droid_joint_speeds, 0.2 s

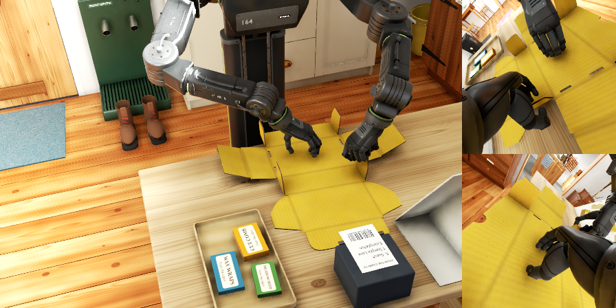R joints 71 30 -88 87 91 -47 -28, 520 -11 14, 0 1 -100, 21 98 1, 41, tips 14 15 103, 17 67 105, 4 71 105, -11 73 102, -24 74 91. L joints 79 17 -84 43 101 -75 -60, 623 121 43, -9 26 -96, -11 96 26, 15, tips 13 -20 91, 14 -59 91, 5 -37 62, -8 -34 55, -18 -33 50. Torso joints 671. Base. Camera 1597 -351 896, -78 11 -62, 19 98 -7

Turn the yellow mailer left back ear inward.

[0.00, 0.00, 0.00, 0.00, 0.00, 0.00, -0.01, 0.37, 0.000, 0.000, 0.000, 0.000, 0.000, 0.000, 0.000, 0.000, 0.000, 0.000, 0.000, 0.000, 0.000, 0.000, 0.000, 0.00, -0.07, 0.01, -0.11, 0.01, -0.03, -0.09, 0.81, 0.000, 0.000, 0.000, 0.000, 0.000, 0.000, 0.000, 0.000, 0.000, 0.000, 0.000, 0.000, 0.000, 0.000, 0.000, 0.000, 0.000, 0.000, 0.00]
